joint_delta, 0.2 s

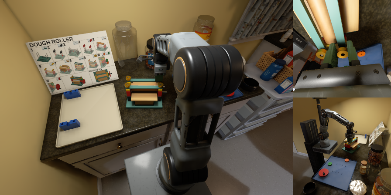R joints 11 11 103 0 65 -83, 471 -80 148, 0 0 -100, 95 -32 0, 25. Torso joints 520. Base. Camera 11 142 602, 59 -20 -78, -32 -95 0

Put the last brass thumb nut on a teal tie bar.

R500502500500497567475 B500500500
